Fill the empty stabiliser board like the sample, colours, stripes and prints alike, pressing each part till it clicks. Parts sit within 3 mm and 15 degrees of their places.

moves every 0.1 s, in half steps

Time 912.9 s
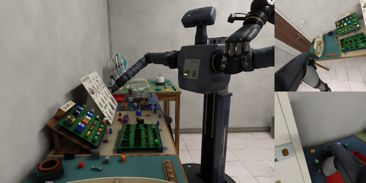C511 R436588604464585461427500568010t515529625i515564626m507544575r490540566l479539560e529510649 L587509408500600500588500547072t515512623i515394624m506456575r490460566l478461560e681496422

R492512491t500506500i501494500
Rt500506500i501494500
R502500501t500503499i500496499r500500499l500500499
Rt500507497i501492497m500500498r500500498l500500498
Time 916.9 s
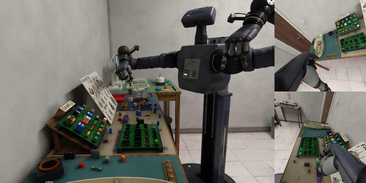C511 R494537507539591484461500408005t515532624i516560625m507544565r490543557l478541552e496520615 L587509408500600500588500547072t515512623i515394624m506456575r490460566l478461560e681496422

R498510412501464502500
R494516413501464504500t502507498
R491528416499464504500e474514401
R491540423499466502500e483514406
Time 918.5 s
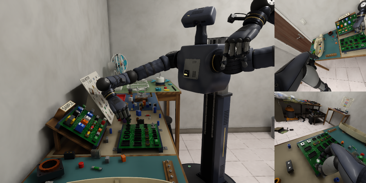C511 R490580472532593517548500412005t516532624i516560625m507544565r490543557l478541552e492537555 L587509408500600500588500547072t515512623i515394624m506456575r490460566l478461560e681496422

hold
hold
R500504500495490495500
R498510499495482490500
R500510500496488493500
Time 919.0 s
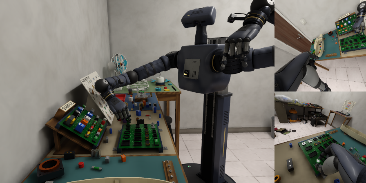C511 R490581472534592517554496416005t516532624i516560625m507544565r490543557l478541552e493538552 L587509408500600500588500547072t515512623i515394624m506456575r490460566l478461560e681496422

R504506501
R501506502504500493500
R496506501508500486500
R491504495512500480500
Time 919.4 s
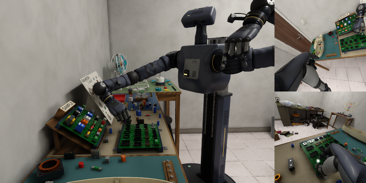C511 R490582472540590520555494417005t516532624i516560625m507544565r490543557l478541552e494538548 L587509408500600500588500547072t515512623i515394624m506456575r490460566l478461560e681496422

R490504493513500477500
R495502496508500486500
hold
R499498502
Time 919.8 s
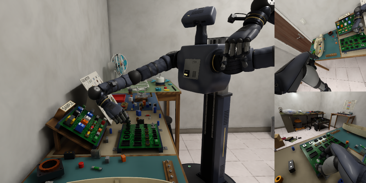C511 R489582471549583525554494416006t516532624i516560625m507544565r490543557l478541552e498536538 L587509407500600500588500547072t515512623i515394624m506456575r490460566l478461560e681496422

R500498500500500500500
R500500500
Rt500506499i501495499
Rt500502500i500498500
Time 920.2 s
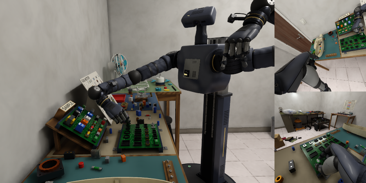C511 R489582471549583525554494416006t516532624i516561625m507544565r490543557l478541552e498535538 L587509408500600500588500547072t515512623i515394624m506456575r490460566l478461560e681496422

Rt500499500i500501500
Rt500498500i500502500
Rt500497500i500503500
Rt500497500
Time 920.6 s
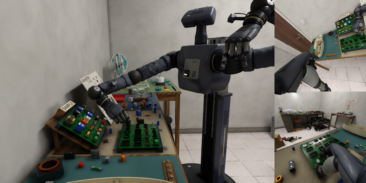C511 R489582471549583525554494416009t515530625i516563626m507544565r490543557l478541552e498535538 L587509408500600500588500547072t515512623i515394624m506456575r490460566l478461560e681496422

Ri499503500m500500502r500500502l500500502
Rr500498504l500499504
Rm500499507r500500504
Rr500498505l501498503
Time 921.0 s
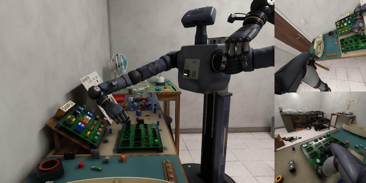C511 R489582471549583525554494416012t515528625i515566626m507544568r490541561l478540555e498535538 L587509408500600500588500547072t515512623i515394624m506456575r490460566l478461560e681496422

R500498500499500502500m499500505r500499505l501499503
R502492501495500511500l501499503
R504486501490500522500m500500502
R505482504487502525500m500500502
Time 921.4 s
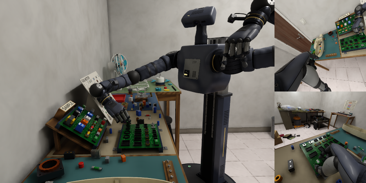C511 R489581471541588522555495416012t515528625i515566626m506543572r490540566l479539559e495537545 L587509408500600500588500547072t515512623i515394624m506456575r490460566l478461560e681496422

R505482504486502527500
R505486504486500527500e482496555
R506492502487500525500
R506496502487502525500
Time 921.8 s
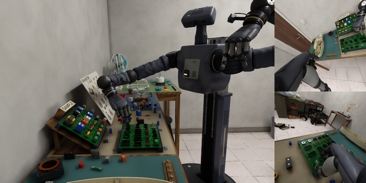C511 R489578471524596513555497416012t515528625i515566626m506543574r490540566l479539559e491536557 L587509408500600500588500547072t515512623i515394624m506456575r490460566l478461560e681496422

R508496502486502527500
R507496504486500527500
R505496504487500525500t500505500i501494500
R504498501492500514500i501493500
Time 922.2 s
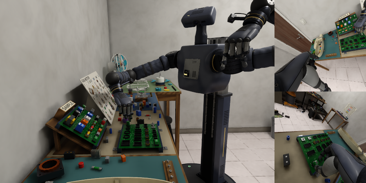C511 R490577472502600501554500416011t515528625i515565626m506543574r490540566l479539559e490537566 L587509408500600500588500547072t515512623i515394624m506456575r490460566l478461560e681496422

Rt500505500i501493500
R500504500500500500500t500505500i501493500
Rt499505500i500493500
R500502500t499505500i500493500
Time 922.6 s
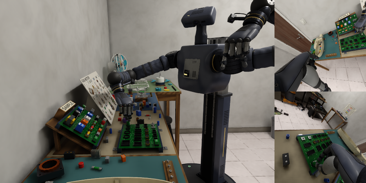C511 R490578472500600500554500416000t515535625i516556626m506543574r490540566l479539559e490537567 L587509408500600500588500547072t515512623i515394624m506456575r490460566l478461560e681496422

R500504500t500505500i501494499
R500508500t500505500
R500514500
R499526502t501506498i501494498m500500499r500500499
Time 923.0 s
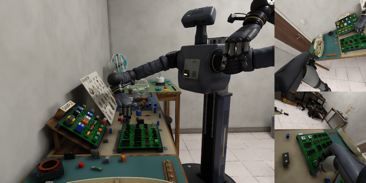C511 R490579471500600500554500416000t515539625i517552626m506543574r490540566l479539559e490538567 L587509408500600500588500547072t515512623i515394624m506456575r490460566l478461560e681496422

R498538506t501507497i501491497m500500497r500500497l500501498
R498540506t501508497i501490497l501500497
Rm500500497r500500497l501500497
Rm500500497r500500497l501500498
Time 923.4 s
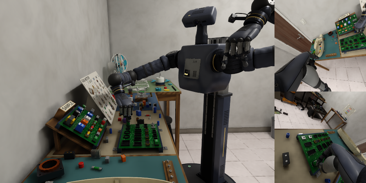C511 R490580472499600498554499416000t514539624i517552626m506544571r490540563l479539557e490539567 L588509408500600500588500547072t515512623i515394624m506456575r490460566l478461560e681496422

Rm500500497l500500498
R497534503r500500498
R498512501t501504499i501495498m500499500r500501500
R498488501t501498500i500503500m500500504r500500502l500500502e494484498
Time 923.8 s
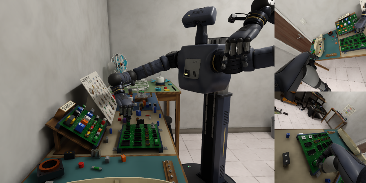C511 R490580472500600499554500416000t514540624i516552626m506543568r490540561l479539555e490539567 L588509408500600500588500547072t515512623i515394624m506456575r490460566l478461560e681496422

R499464504501504498500t501494500i499508500m500500506r500500504
R502440513500510500500t500497500i499505500r500501503
R506430537500514500500t500490500i499511500r500500502l500500502
R505430562500518500500t500488500i499512500r500500502
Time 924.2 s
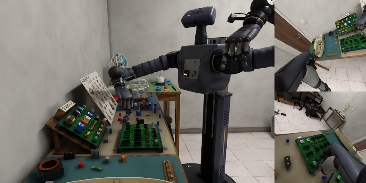C511 R491569475500600500549500413002t515535624i516558625m506543574r490541564l478539557e488533572 L587509408500600500588500547072t515512623i515394624m506456575r490460566l478461560e681496422

R506444583500518500500l500500502
R506462595500518500500
R506476602500518500500l501500501e514482610
R506486604501518498500
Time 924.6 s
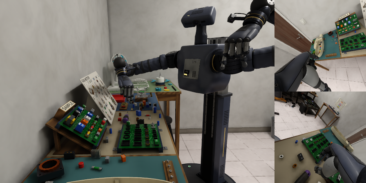C511 R492559496499600499536500407017t515524624i515569626m506543574r490541566l478539559e489529594 L587509408500600500588500547072t515512623i515394624m506456575r490460566l478461560e681496422

R501492604501520498500
R499498606501520498500
R495500605501518498500
R491500605500518500500
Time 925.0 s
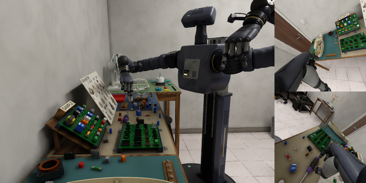C511 R491558519500600499521499402017t515524624i515569626m506543574r490541566l479539559e498525619 L587509408500600500588500547072t515512623i515394624m506456575r490460566l478461560e681496422

R487500604500518500500
R483500603502518499500
R477500602502518499500
R471500602500518500500
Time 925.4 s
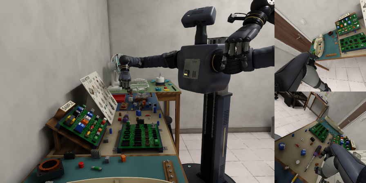C511 R487558542500600500507500400018t515524624i515569626m506543574r490541566l479539559e514518638 L587509408500600500588500547072t515512623i515394624m506456575r490460566l478461560e681496422

R467500601500518500500
R464500598500520500500
R458502596501520498500
R454502595502518499500
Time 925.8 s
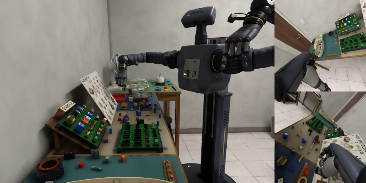C511 R479558564500600499492499400018t515524624i515569626m506543574r490541566l479539559e529508649 L587509408500600500588500547072t515512623i515394624m506456575r490460566l478461560e681496422

R452502595502518501500
R451500592500518500500e530488513
R447500591500518500500
R443500590502518501500
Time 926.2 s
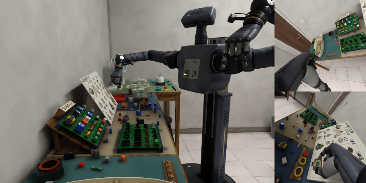C511 R467558585500600499478499402018t515524624i515569626m506543574r490541566l479539559e536504652 L587509408500600500588500547072t515512623i515394624m506456575r490460566l478461560e681496422

R442500587502520501500
R440500585500520500500
R440502585500518500500
R438506584502518501500
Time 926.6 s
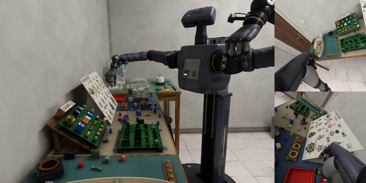C511 R454558605500600499464499407018t515524624i515569626m506543574r490541566l479539559e535505651 L587509408500600500588500547072t515512623i515394624m506456575r490460566l478461560e681496422

R435508583502520501500
R435514581502520501500
R436522579502518501500
R436530577500518500500
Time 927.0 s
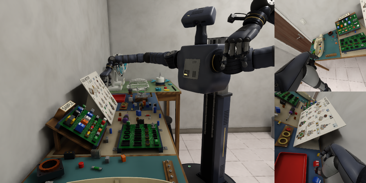C511 R440561623500600500451500413018t515524624i515569626m506543574r490541566l479539559e527510648 L587509408500600500588500547072t515512623i515394624m506456575r490460566l478461560e681496422

R440544572500518500500
R446558564502518501500
R462564545502518501500
R475562528502514501500
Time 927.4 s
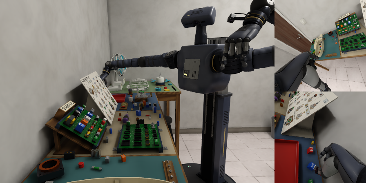C511 R428573637501600499439499421018t515524624i515569626m506543574r490541566l479539559e516518640 L587509408500600500588500547072t515512623i515394624m506456575r490460566l478461560e681496422

R487550515501510502500
R495536505501508502500
R498518501
R500506500
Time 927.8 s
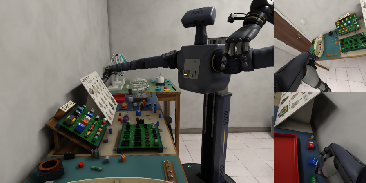C511 R426582639500600499435499424018t515524624i515569626m506543574r490541566l479539559e514521638 L587509408500600500588500547072t515512623i515394624m506456575r490460566l478461560e681496422

R500500500
hold
hold
hold
R506516493
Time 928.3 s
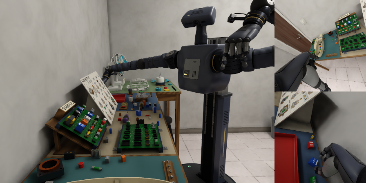C511 R426582639499600500435499424018t515524624i515569626m506543574r490541566l479539559e514521638 L587509408500600500588500547072t515512623i515394624m506456575r490460566l478461560e681496422

R512530489501498498500t500504500i500495500
R511526491t500505500i500494500
R503514497t500505500i500494500
R500506500t500504500i501494500
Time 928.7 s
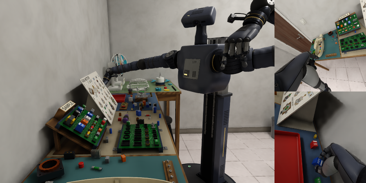C511 R428587637500600500435500424011t515528624i515564626m506543574r490541566l479539559e515522639 L587509408500600500588500547072t515512623i515394624m506456575r490460566l478461560e681496422

Rt500504500i501494500
Rt500501500i500497499
Rt501506498i501493497m500500499r500500499l500500499
R500496500t501511497i501489496m500500497r500500497l500500497
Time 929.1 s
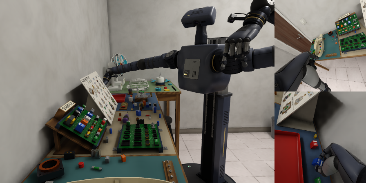C511 R428587637500600500435500424009t515528625i515561626m506543574r490541566l479539559e515522639 L587509408500600500588500547072t515512623i515394624m506456575r490460566l478461560e681496422

R503478497500498500500
R506456493502496501500m500500497r500500497l501500497
R518434480502494501500t501510498i502491498m500500497r500500497l501501498
R531422463500492500500t501509498m500500497l501501498
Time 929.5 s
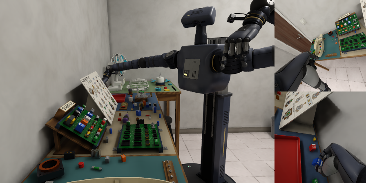C511 R430578635500600501438501422008t515529624i516561625m506544570r490540562l479540555e519518642 L587509408500600500588500547072t515512623i515394624m506456575r490460566l478461560e681496422

R545430444498490499500m500500497r500500497l500500498
R556444429498490499500i501491497m500500497l500500498
R564460423500490500500m500500497r500501497l500500498e556456530
R567472417500490500500e552464523
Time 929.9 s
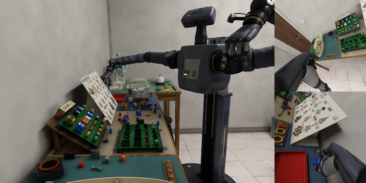C511 R442565621500600501444501417008t515529624i516561626m506544567r490541559l479540553e530507649 L587509408500600500588500547072t515512623i515394624m506456575r490460566l478461560e681496422

R566482415498490499500t501508498m500500497r500501498l500501499e541472516
R566490413499490498500e534478512
R565494412498490499500i501492498m500501498r499501498l500501499e528484510
R565496412498490499500e521484506
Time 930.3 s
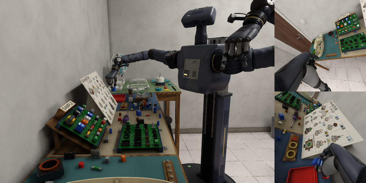C511 R457562601500600501450501413008t515529624i516561626m507544564r490542557l479541552e539502653 L587509408500600500588500547072t515512623i515394624m506456575r490460566l478461560e681496422

R563498410498490499500e510486501
R563500410498490499500e502494499
R560500407500490500500t501509498i501492497m500500499r500501500l500501500e494500498
R558500406500490500500e485506496
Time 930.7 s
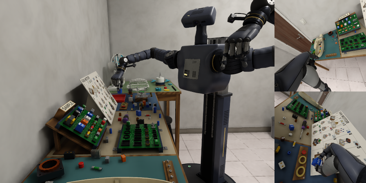C511 R471562581500600501457501410009t515529624i516561626m507545563r490542556l478542551e540500653 L587509408500600500588500547072t515512623i515394624m506456575r490460566l478461560e681496422

R556500406498490499500e475516493
R554500405499490498500
R550500404500490500500
R548500404500492500500
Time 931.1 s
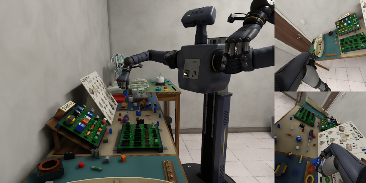C511 R483562560500600501464501407009t515530624i516561625m507545562r490543556l478542551e532505650 L587509408500600500588500547072t515512623i515394624m506456575r490460566l478461560e681496422

R545500401498492499500
R543500400498490499500
R539500399498490499500
R534500395500490500500
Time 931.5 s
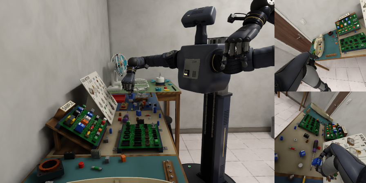C511 R493562538500600500471500404008t515530624i516561625m507545562r490543556l478542551e515519639 L587509408500600500588500547072t515512623i515394624m506456575r490460566l478461560e681496422

R530498394500490500500
R526498393500490500500
R523500392500490500500e432544387
R521500391500490500500e442532384
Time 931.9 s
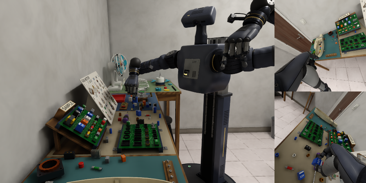C511 R499562514500600500478500402008t515530624i516561625m507545562r490543556l478542551e498533615 L587509408500600500588500547072t515512623i515394624m506456575r490460566l478461560e681496422

R516500392500490500500
R512500391498490499500
R508500392498492501500
R506502391499490502500
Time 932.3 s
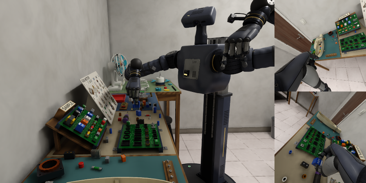C511 R502563490500600500485500401008t515530624i516561625m507545562r490543556l478542551e490538589 L587509408500600500588500547072t515512623i515394624m506456575r490460566l478461560e681496422

R504506391500490500500
R501514394498490499500
R498526398498490501500
R497538408498492501500
